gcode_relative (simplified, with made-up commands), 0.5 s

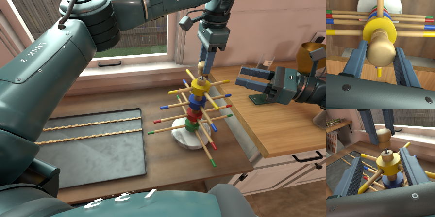R 542 -55 375, 19 98 -7, 98 -19 0, 56. L 571 62 371, 1 1 -100, 90 44 1, 40. Base. Head 21 45. Camera 105 29 619, 66 25 -71, 36 -93 0

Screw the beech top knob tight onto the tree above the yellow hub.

T2 G91 G1 X0.6 Y-0.2 Z-15.8 A-0.2 B-0.5 C-1.0 S34.3
